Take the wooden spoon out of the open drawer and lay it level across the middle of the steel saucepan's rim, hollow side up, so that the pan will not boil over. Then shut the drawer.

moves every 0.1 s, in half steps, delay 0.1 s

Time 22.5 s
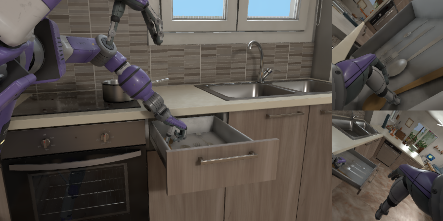C515 R481500424500600500597500524096t515488623i521606624m504606625r487607622e488458349 L512611529499600505403500476029t519507624i519469595m506457574r490460566e439509514

L507500494492500499500
L512502498
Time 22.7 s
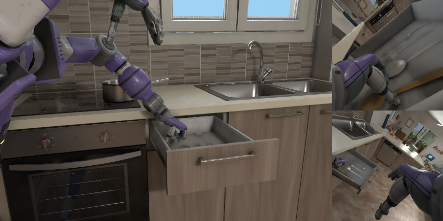C515 R481500424500600500597500524096t515488623i521606624m504606625r487607622e488458349 L513611528500600502403500476029t519507624i519469595m506457574r490460566e439509513

L514502504498500499500
L517500507
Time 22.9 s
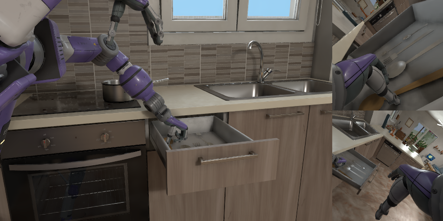C515 R481500424500600500597500524096t515488623i521606624m504606625r487607622e488458349 L514612528500600500403500476029t519507624i519469595m506457574r490460566e441509513

L512498507
L506494502
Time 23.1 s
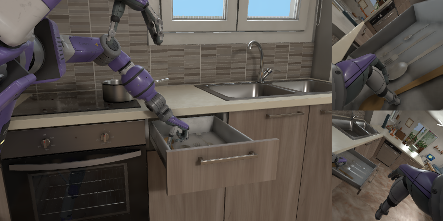C515 R481500424500600500597500524096t515488623i521606624m504606625r487607622e488458349 L515612528500600500403500476029t519507624i519469595m506457574r490460566e443509511

L500492500
hold
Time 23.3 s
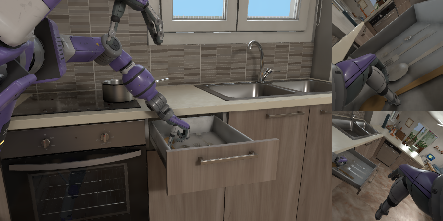C515 R481500424500600500597500524096t515488623i521606624m504606625r487607622e488458349 L516611529500600500403500476029t519507624i519469595m506457574r490460566e444508510

hold
hold
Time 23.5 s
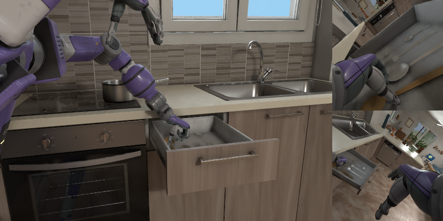C515 R481500424500600500597500524096t515488623i521606624m504606625r487607622e488458349 L516611529500600500403500476029t519507624i519469595m506457574r490460566e444508511

L491502501502498501500t496493500i501476511
L482500501504498502500t496489500i498464512
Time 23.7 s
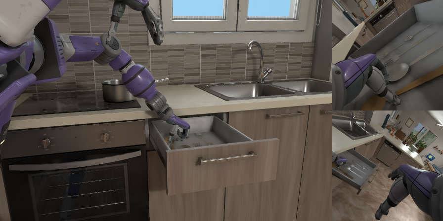C515 R481500424500600500597500524096t515488623i521606624m504606625r487607622e488458349 L515611529500600500403500476029t519507624i519468596m506457574r490460566e444508511

L475498502504498502500t497487495
L478496501504498502500t499489490
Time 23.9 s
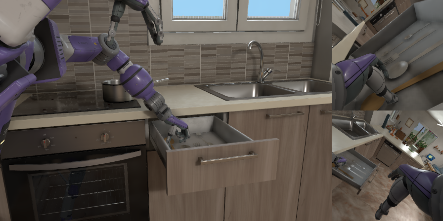C515 R481500424500600500597500524096t515488623i521606624m504606625r487607622e488458349 L513611529500600502403500475034t516499624i519441607m506457574r490460566e441508512

L478498501506498502500t500488484
L478500501506498501500t501488487
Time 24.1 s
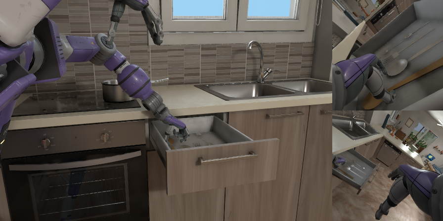C515 R481500424500600500597500524096t515488623i521606624m504606625r487607622e488458349 L511610529499600503403500474030t516490617i517433608m506457574r490460566e438508514

L478500501506498501500t501489492
L478500501t501491497
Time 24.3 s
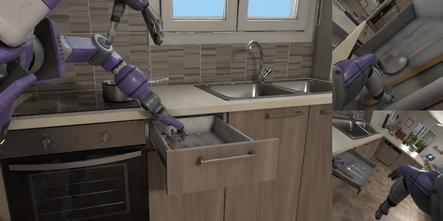C515 R481500424500600500597500524096t515488623i521606624m504606625r487607622e488458349 L508610529499600506404500474022t516482608i517433608m506457574r490460566e435509516

L482506501504500502500t500496499
L488510502
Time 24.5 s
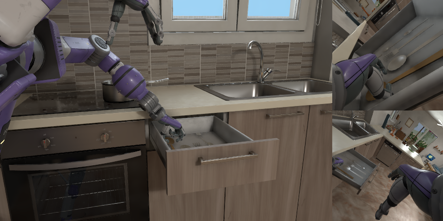C515 R481500424500600500597500524096t515488623i521606624m504606625r487607622e488458349 L506610530498600507404500473017t517477606i517433608m506457574r490460566e432509517

L493514501t501497500
L497516501t500499500i500502500
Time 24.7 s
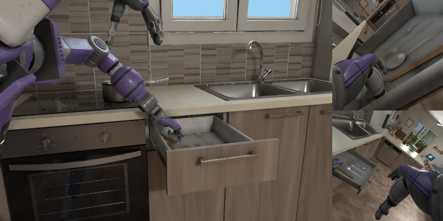C515 R481500424500600500597500524096t515488623i521606624m504606625r487607622e488458349 L505611530498600508404500473016t516476606i517433608m506457574r490460566e431510517

L498518499t501496499i501505498m500500498r500500498
L501516498t500500499i500501500m500500501r500501500
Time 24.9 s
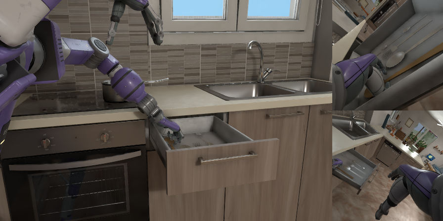C515 R481500424500600500597500524096t515488623i521606624m504606625r487607622e488458349 L505613530498600508404500473014t517475606i517434608m506457574r490460566e430511517

L500516500t500499500i500498500m500500501r500500501
L500512500r500500501e512508497
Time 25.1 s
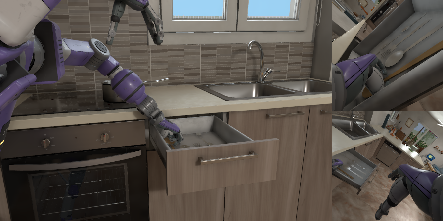C515 R481500424500600500597500524096t515488623i521606624m504606625r487607622e488458349 L505615530498600508404500473012t517474606i518435607m506457574r490460565e431513517

L500508500
hold
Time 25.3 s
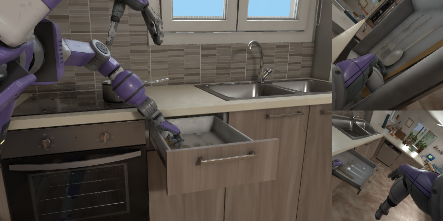C515 R481500424500600500597500524096t515488623i521606624m504606625r487607622e488458349 L505616530498600508404500473013t517473606i518433607m506457574r490460566e432514516

hold
Li499500501
Lt501498500i500502501
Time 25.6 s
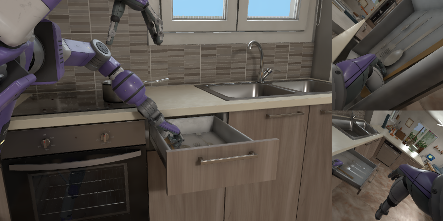C515 R481500424500600500597500524096t515488623i521606624m504606625r487607622e488458349 L505616530498600508404500473013t517473606i517433607m506457574r490460566e432513516

L502502496496500498500t500497499i500502500
L501502494494502499500t501491497i501508497m500500497r500500497
L501502494494502499500t501486495i502512495
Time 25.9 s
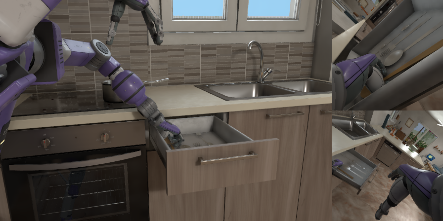C515 R481500424500600500597500524096t515488623i521606624m504606625r487607622e488458349 L505616529498600507404500473011t517472606i518435607m506457574r490460566e432514516

Lt501489496i502510496m500500497r500500497
Lt501494498i501506498m500500497r500500497
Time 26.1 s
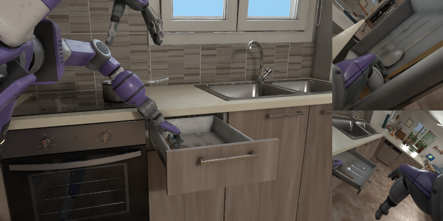C515 R481500424500600500597500524096t515488623i521606624m504606625r487607622e488458349 L505616529499600505403500474004t518467604i518438606m506457572r490460564e432513516

Lt500499500i500502500m500500497
Lt500502500i499500500m500500497r500500497
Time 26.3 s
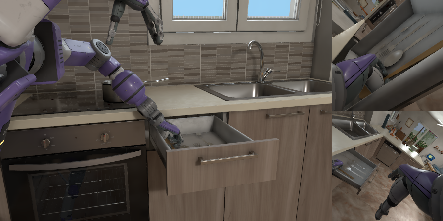C515 R481500424500600500597500524096t515488623i521606624m504606625r487607622e488458349 L505616528499600504403500474004t518466605i518438606m506457570r490460562e432513516

Lt500498499i500503499m500500497r500499497
Lt501495498i501506497m500500497
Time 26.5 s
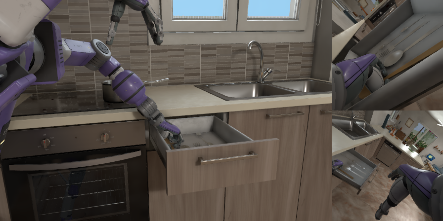C515 R481500424500600500597500524096t515488623i521606624m504606625r487607622e488458349 L505616528499600504403500474004t518467605i518438606m506457568r490460560e432513516

Lt501494498m500500497r500499498
L500500500t501492498i502508497m500499498r500499498
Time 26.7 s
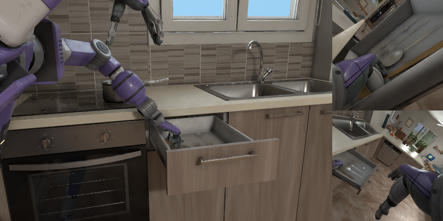C515 R481500424500600500597500524096t515488623i521606624m504606625r487607622e488458349 L505616528499600504403500474004t518467605i518438606m506457566r490459558e432513516

L500498500m500499498
L500496500r500499499
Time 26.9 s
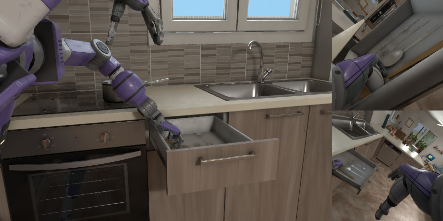C515 R481500424500600500597500524096t515488623i521606624m504606625r487607622e488458349 L505616528499600504403500474004t518466605i519438607m506456564r490458557e432513516

L500494500t500492497i501509496m500499499r500499499
L500488500
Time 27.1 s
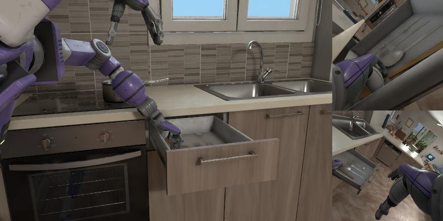C515 R481500424500600500597500524096t515488623i521606624m504606625r487607622e488458349 L505616528499600504403500474003t518466606i519438607m506456563r490458556e432513516

L499480502
L499476502
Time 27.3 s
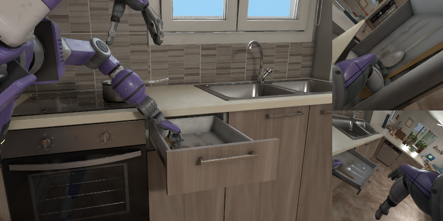C515 R481500424500600500597500524096t515488623i521606624m504606625r487607622e488458349 L505614528499600504403500474004t518466606i519438608m506455563r490457556e432512516

L500476500
L500476500
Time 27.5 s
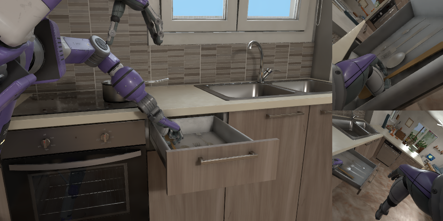C515 R481500424500600500597500524096t515488623i521606624m504606625r487607622e488458349 L505612529499600504403500474004t518466606i518438608m506455563r490457556e432510517

L500482500
L500488500
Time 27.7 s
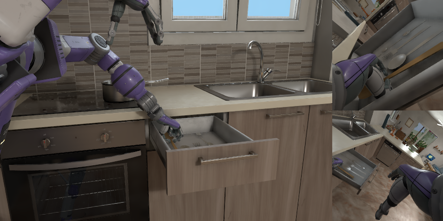C515 R481500424500600500597500524096t515488623i521606624m504606625r487607622e488458349 L505609529499600504403500474004t518466606i518438608m506455563r490457556e431508517

L501494498
hold
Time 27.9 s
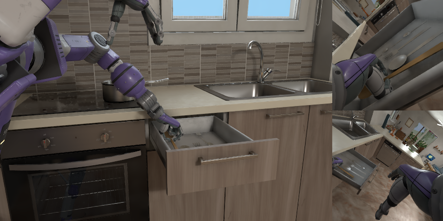C515 R481500424500600500597500524096t515488623i521606624m504606625r487607622e488458349 L505609529499600504403500474004t518466606i518438608m506455563r490457556e431506517

hold
hold
L506492485
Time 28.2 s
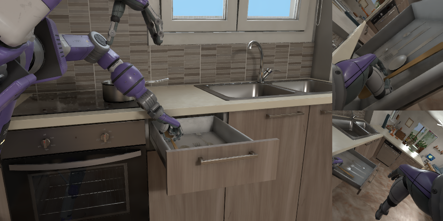C515 R481500424500600500597500524096t515488623i521606624m504606625r487607622e488458349 L505608528499600504403500474004t518466606i518438608m506455563r490457556e431506517

L512482468498500499500
L515472450496500498500
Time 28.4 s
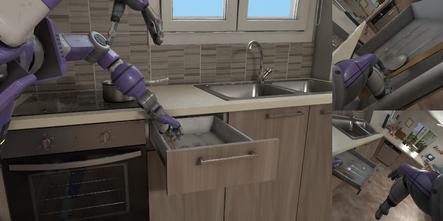C515 R481500424500600500597500524096t515488623i521606624m504606625r487607622e488458349 L505608528499600504403500474004t518466606i518438608m506455563r490457556e431506517

L517466440496502498500
L519458436496502498500
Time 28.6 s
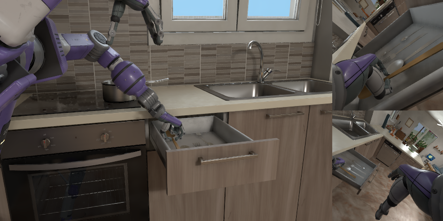C515 R481500424500600500597500524096t515488623i521606624m504606625r487607622e488458349 L507605523499600503403500474004t518466606i518438608m506455563r490457556e431504517

L517450440494502499500
L513432455
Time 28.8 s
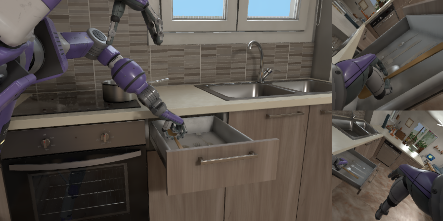C515 R481500424500600500597500524096t515488623i521606624m504606625r487607622e488458349 L509601516500600502403501475004t518466606i518438608m506455563r490457556e431502517

L507416473
L501402487
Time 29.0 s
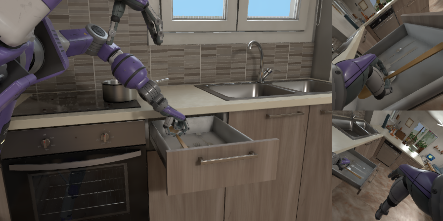C515 R482500424500600500597500524096t515488623i521606624m504606625r487607622e488458349 L511594511500600500403500475004t518466606i518439608m506455563r490457556e431497516

L498392495
L494390499
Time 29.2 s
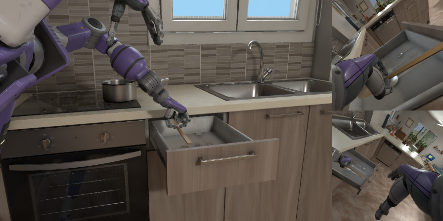C515 R481500424500600500597500524096t515488623i521606624m504606625r487607622e488458349 L511584509500600500403500475004t518466606i518439608m506455563r490457556e429490516

L489388504
L478394515499496502500
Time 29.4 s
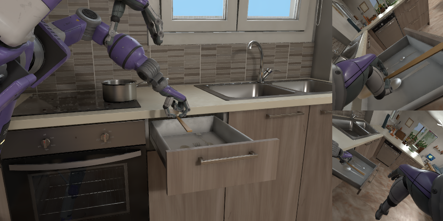C515 R481500424500600500597500524096t515488623i521606624m504606625r487607622e488458349 L510573509501600500403501475004t518466606i518439608m506455563r490457556e425483515

L467402527499492502500
L450414540501484503500
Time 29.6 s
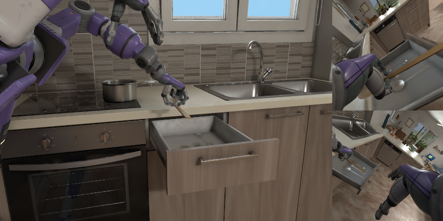C515 R481500424500600500597500524096t515488623i521606624m504606625r487607622e488458349 L508562510501600500403500474004t518466606i518439608m506455563r490457556e420476514

L437426551502476501500
L426442560502474501500
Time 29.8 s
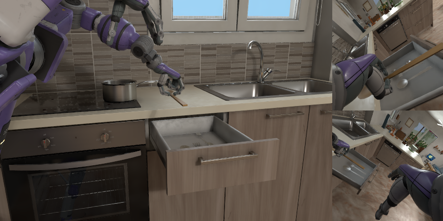C515 R481500424500600500597500524096t515488623i521606624m504606625r487607622e488458349 L504553514500600500405500470004t518466606i518439608m506455563r490457556e412474514

L422454565499474502500
L421464568499474502500
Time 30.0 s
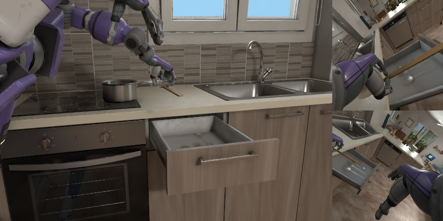C515 R481500424500600500597500524096t515488623i521606624m504606625r487607622e488458349 L496546520501600501408501461004t518466606i518439608m506455563r490457556e402475515

L418468574501472503500e428490484
L420476575501472503500e443474476
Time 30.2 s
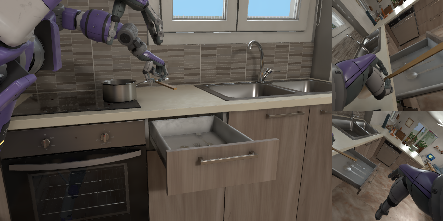C515 R481500424500600500597500524096t515488623i521606624m504606625r487607622e488458349 L488542527501600500412501453004t518466606i518439608m506455563r490457556e392477515

L420480581501472503500e451470472
L422488584501472503500
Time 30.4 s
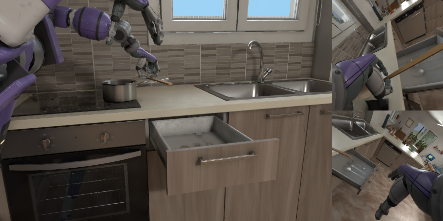C515 R481500424500600500597500524096t515488623i521606624m504606625r487607622e488458349 L480539534500600500417500444004t518466606i518439608m506455563r490457556e386474513

L425494588501472503500
L428500587501474503500
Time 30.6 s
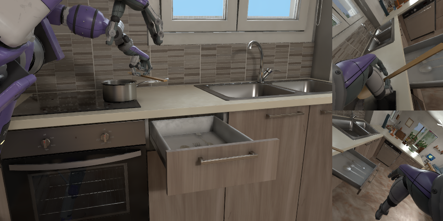C515 R481500424500600500597500524096t515488623i521606624m504606625r487607622e488458349 L472538542500600500423500437004t518466606i518439608m506455563r490457556e382472510

L430502587502476501500
L430504587502474501500
